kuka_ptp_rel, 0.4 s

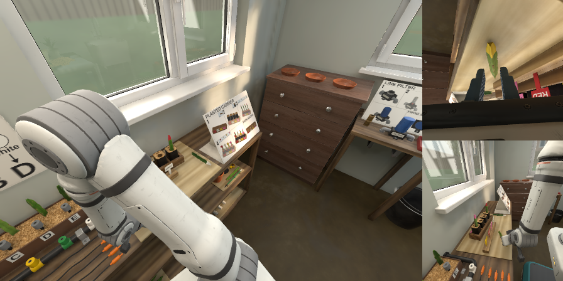R joints -35 30 141 -86 42 -13, 424 76 61, 44 -50 -74, 75 66 0, 24. Torso joints 408. Camera -7 100 730, 63 -45 -64, -59 -81 0

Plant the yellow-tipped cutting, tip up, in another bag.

PTP_REL {A1 3.58, A2 4.21, A3 -1.01, A4 -7.19, A5 -0.39, A6 4.85}
